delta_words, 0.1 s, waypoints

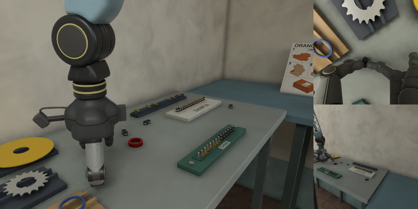R -127 287 422, -2 100 5, -25 -5 97, 6, tips 0 -17 158, 30 119 161, 0 12 160, -30 119 162. Camera 1159, 0 30 95, 100 0 0

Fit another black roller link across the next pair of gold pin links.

R right 2 up 14 away 1 tipaway 0 close 6t500504497i500494504m500493497r500494504
